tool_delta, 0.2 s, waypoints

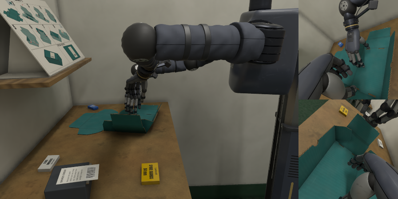R -83 430 1141, 0 100 -2, -22 -2 -98, 88, tips 15 -5 125, 21 99 125, 4 98 125, -12 100 122, -28 98 106. L -58 317 996, -6 99 9, 53 11 -84, 26, tips 15 -26 124, 21 -66 125, 4 -68 125, -13 -68 122, -28 -70 109. Base. Camera 487, -1 31 95, 100 4 0

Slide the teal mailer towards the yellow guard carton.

R500500500t500500500i500500500m500500500r500500500l500502499 L523495508502497481500t500500500i500499500m500500500r500500500l500500500 B500500500
